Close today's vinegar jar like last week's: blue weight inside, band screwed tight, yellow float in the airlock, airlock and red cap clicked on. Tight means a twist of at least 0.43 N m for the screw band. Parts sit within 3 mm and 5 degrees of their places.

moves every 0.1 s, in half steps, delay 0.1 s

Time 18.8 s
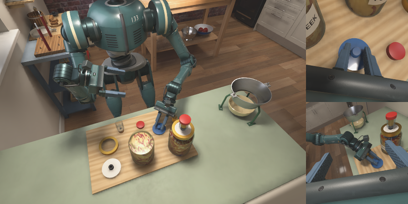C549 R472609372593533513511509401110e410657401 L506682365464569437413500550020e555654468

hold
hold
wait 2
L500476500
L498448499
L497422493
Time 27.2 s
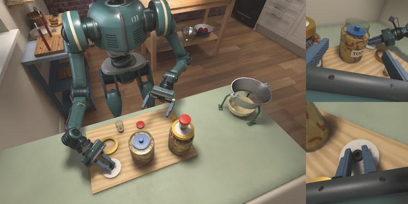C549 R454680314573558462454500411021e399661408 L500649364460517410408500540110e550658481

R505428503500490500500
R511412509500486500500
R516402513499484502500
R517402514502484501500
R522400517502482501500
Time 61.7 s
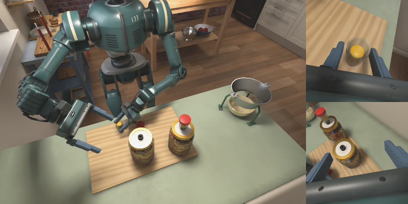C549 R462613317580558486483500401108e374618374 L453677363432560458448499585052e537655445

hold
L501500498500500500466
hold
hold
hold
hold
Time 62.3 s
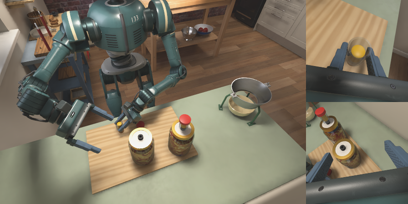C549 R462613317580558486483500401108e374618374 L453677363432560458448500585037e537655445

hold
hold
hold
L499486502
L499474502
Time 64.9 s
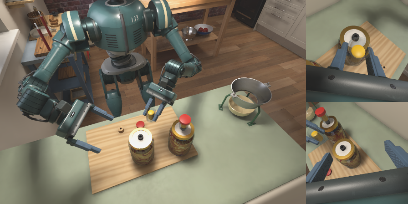C549 R462613317580558486483500401108e374618374 L495631345453560435419500558037e554639435

L482502476
L476502465
L472502460
L473502461500498500500
L474502463
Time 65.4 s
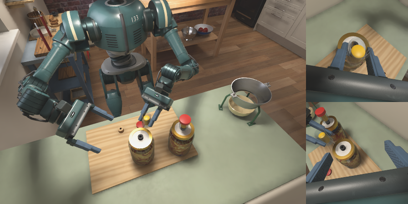C549 R462613317580558486483500401108e374617374 L489632336453560435419500558037e547637428

L478504468
L483504475
L489506483
L494506491
L497508498
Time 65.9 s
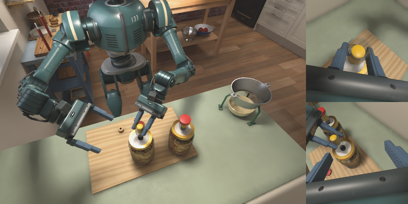C549 R462613317580558486483500401108e374617374 L485634329454560435418500558037e542635424

L498510499
L500512500
L502512501
L502508501
hold
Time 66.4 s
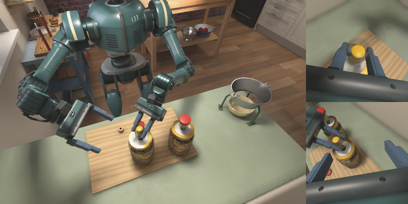C549 R462613317580558486483500401108e374617374 L484636329454560435418500558037e542636425

hold
hold
L500506500
L500512500
L500516500
L500516500
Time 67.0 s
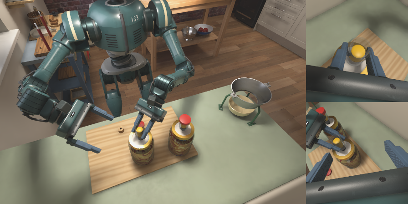C549 R462613317580558486483500401108e374617374 L484638329454560435418500558037e542637425

L500516500
L500520500
L500528500
L498534499
L498542499
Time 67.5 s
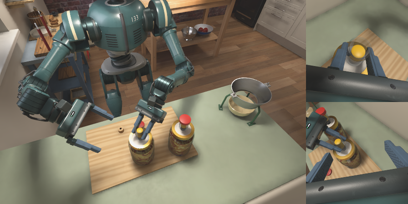C549 R462613317580558486483499401108e374617374 L484639329453558433418500558037e542638426

L498546499
L498546499
hold
hold
L498532499
L500516500
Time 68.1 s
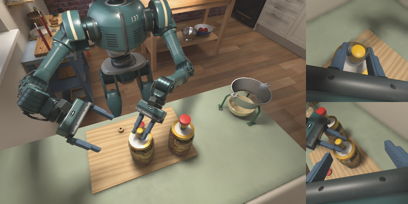C549 R462613318580558486483499401108e374618374 L484639329453558433418501558037e542638426

L500506500
L499498502
L499496502
hold
hold
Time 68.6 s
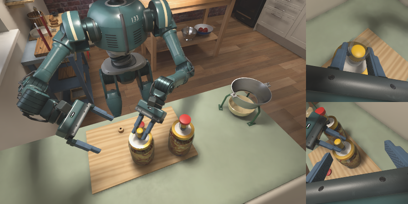C549 R462613317580558486483500401108e374618374 L484639329453559434418500558037e542638426

L499498502
L500500500503500499523
hold
L500502500
L500504500
hold
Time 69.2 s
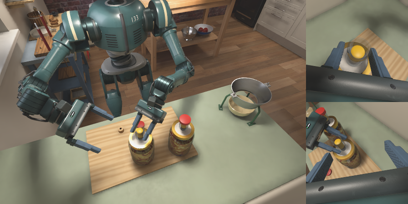C549 R462613317580558486483500401108e374617374 L484639329453559434418500558059e542638426

hold
L502500504
L511492517
L524482533
L536478555500502500500e534512532
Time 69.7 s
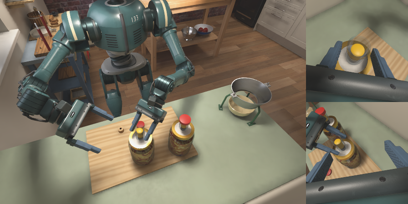C549 R462613317580558486483500401108e374617374 L486638331454560435418500558060e545638428

L538482573500506500503
L526506584500508500500
L512534587500508500503
L500554584500508500500
L490564580500508500500
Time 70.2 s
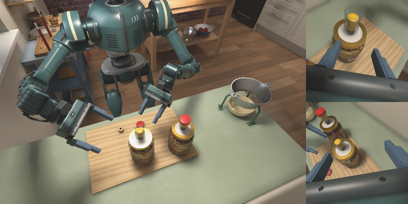C549 R462613317580558486483500401108e374618374 L493640352450559437421500562063e555645445

L485570574500508500500
L484574568500508500503
L481578562500508500500
L476584554500508500500
L475584534499508502500
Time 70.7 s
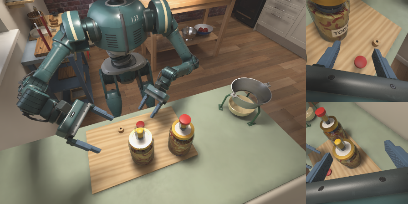C549 R462613317580558486483500401108e374618374 L488660372446559440426501567066e557652466

L475582517501508503500
L478566500500508500500
L484546492500508500500
L490524493
hold
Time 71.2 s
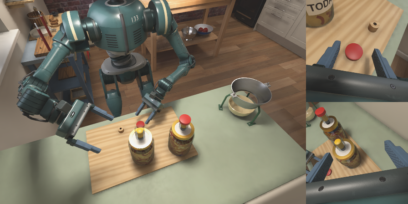C549 R462613317580558486483500401108e374618374 L482678374441558444431500573066e554655468

hold
hold
L496516495500500500493
L492532490
L491534489
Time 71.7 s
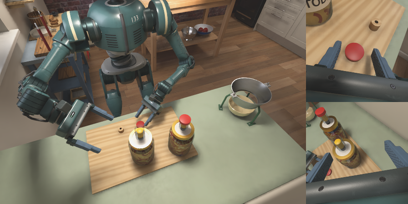C549 R462613317580558486483500401108e374618374 L481682373441558444431500573059e552656468

L491526492
L495516497
L498506499
hold
hold
L500498500500500500466
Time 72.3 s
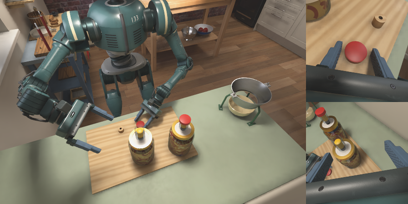C549 R462613317580558486483500401108e374618374 L480686372441558444431500573059e551657467

hold
hold
hold
hold
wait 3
L501478498
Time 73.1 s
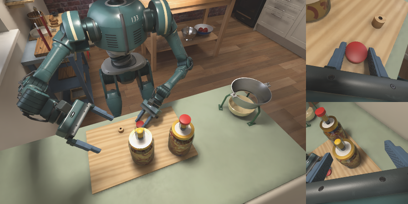C549 R462613317580558486483500401108e374618374 L480685372441558444431500573043e551657467

L501450496500498500500
L505424489500494500500
L510408478500492500500
L515402467500492500500
L518402459500492500500
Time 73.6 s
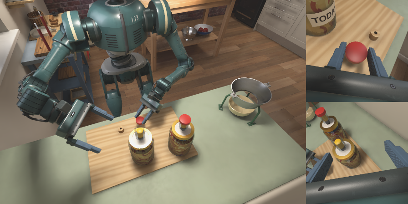C549 R462613317580558486483500401108e374618374 L482667368444558442428500570043e552654460

L520404456500492500500
L519404453500492500500
L523406448500492500500
L524410446500492500500
L525414444500492500500
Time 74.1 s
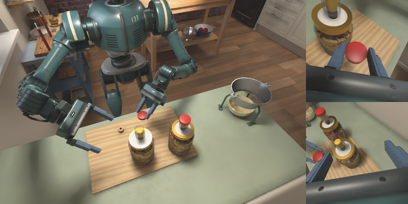C549 R462613317580558486483500401108e374618374 L488640355448558438423500564043e552645441

L525424444498492499500
L522446452498492499500
L518466462499492502500
L510484478499494502500
hold
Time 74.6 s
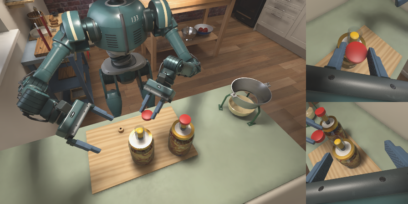C549 R462613317580558486483500401108e374618374 L493625342453558434419500558043e551636431

hold
hold
L494502491495500504500
L486504481487500508500e481522507
L481506475483500511500
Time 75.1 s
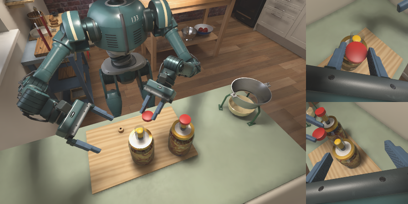C549 R462613317580558486483500401108e374618374 L492625340452555432418500558043e550639432

L480508472485500512500
L480508472491500506500
L481508475
L484506480
L490506486
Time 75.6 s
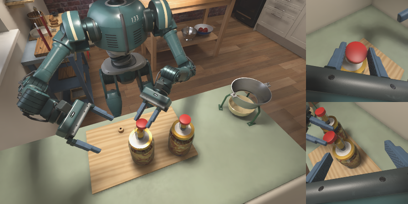C549 R462613317580558486483500401108e374618374 L487627333449546427418500558043e544641430

L493504488
L494504491
L496504495509500494500
L498506496517500489500
L498510499517500489500
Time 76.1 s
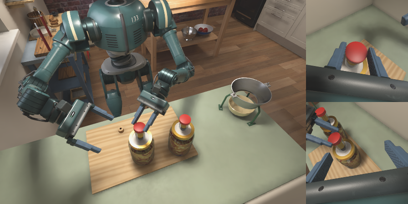C549 R462613317580558486483500401108e374618374 L486628331451551429418501558043e543638426

L500510500513500492500
hold
L500510500506500499500
hold
hold
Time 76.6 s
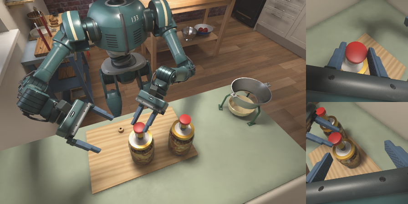C549 R462613317580558486483500401108e374618374 L485628331453557433418501558043e543635424

L502492504
L508476510
L522472532
L536488550
L536500548
